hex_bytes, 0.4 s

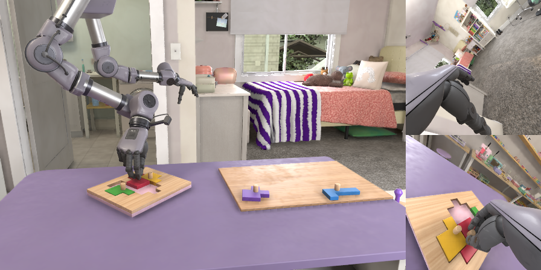R -196 373 904, -1 100 -1, -21 -1 -98, 10, tips 15 34 124, 22 60 125, 5 59 124, -12 43 56, -28 40 51. L -86 287 1787, 8 94 34, -80 26 -54, 96, tips 15 12 123, 26 -105 124, 5 -106 125, -16 -106 122, -40 -102 103. Base. Camera 413, 0 27 96, 100 1 0

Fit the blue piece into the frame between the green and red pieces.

80F80976D8018027E4BF97FF79D80081085E80080085680D7FD7F28407FC7FA82E800800800800800800000800800800800800800800800800800800800800800800800800800
